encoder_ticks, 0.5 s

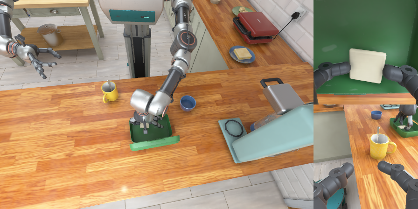R joints 53 90 -80 100 -15 69 154, 435 -373 207, 8 95 -31, 100 -6 7, 34, tips 0 -26 145, 23 103 129, 0 25 147, -23 103 129. L joints 77 4 -78 32 -107 85 -59, 709 74 33, 0 3 -100, 4 -100 -3, 40, tips 0 31 128, 23 -89 140, 0 -27 132, -23 -89 140. Torso joints 798. Base. Camera 1001 94 742, -50 6 -86, 3 100 5
2654,3075,1135,3183,1879,2830,3797,34,0,-26,145,23,103,129,0,25,147,-23,103,129,2923,2089,1155,2417,826,3018,1376,40,0,31,128,23,-89,140,0,-27,132,-23,-89,140,798,0,0,2048

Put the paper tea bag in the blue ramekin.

2654,3076,1135,3186,1878,2829,3798,34,0,-27,145,23,103,128,0,26,147,-23,104,128,2965,2212,1158,2653,835,3052,1455,24,0,28,127,23,-93,137,0,-21,130,-23,-93,137,798,0,0,2048
